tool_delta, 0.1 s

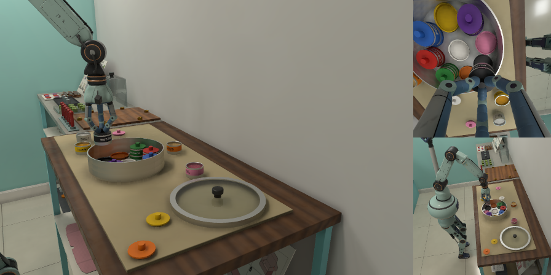R -351 303 1053, 1 100 0, -98 1 22, 10, tips 0 -13 145, 11 7 145, -11 7 145. Base. Camera 444, 0 30 95, 100 -1 0

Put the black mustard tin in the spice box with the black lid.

R500500500500500500490t500511494i485492492m513491492
